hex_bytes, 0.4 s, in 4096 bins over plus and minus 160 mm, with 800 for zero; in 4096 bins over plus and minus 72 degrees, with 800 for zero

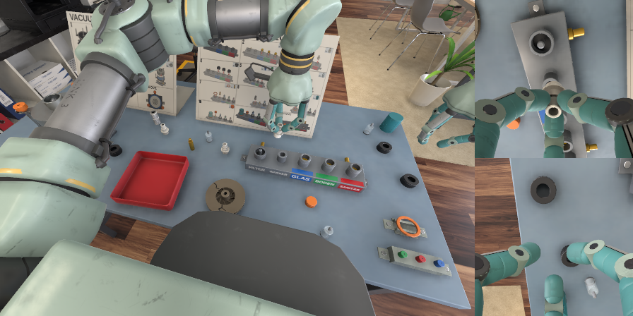R 486 353 336, 0 100 0, -69 0 72, 28, tips 0 -22 146, 19 11 146, -19 11 146. L 106 336 363, -1 100 0, -7 0 100, 8, tips 0 12 146, 11 -6 146, -10 -6 146. Base. Head 14 52. Camera 486, 0 79 61, 100 0 0

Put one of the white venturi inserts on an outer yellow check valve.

800800800800800800CDE8008008008008008008008008005836D28DA800800800FFF800800800800800800800800800800800800800800
